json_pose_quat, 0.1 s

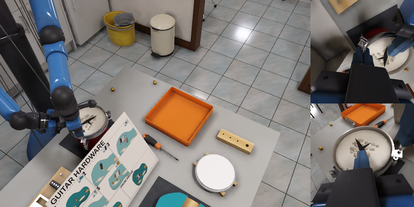R 558 70 154, 27 86 -44, 95 -30 0, 0. L 647 51 193, 0 0 -100, -97 26 0, 8. Base. Camera 1319 -9 1100, -53 34 -78, 57 82 -3
{"right": {"position": [0.558, 0.070, 0.154], "rotation": [0.312, -0.684, -0.501, -0.428], "gripper": 0.000}, "left": {"position": [0.647, 0.051, 0.193], "rotation": [0.001, 0.609, -0.793, 0.000], "gripper": 0.008}, "base": [0.000, 0.000, 0.000]}

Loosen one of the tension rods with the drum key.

{"right": {"position": [0.558, 0.070, 0.148], "rotation": [0.311, -0.688, -0.502, -0.421]}, "left": {"position": [0.648, 0.050, 0.190], "rotation": [0.001, 0.489, -0.872, 0.000], "gripper": 0.000}}
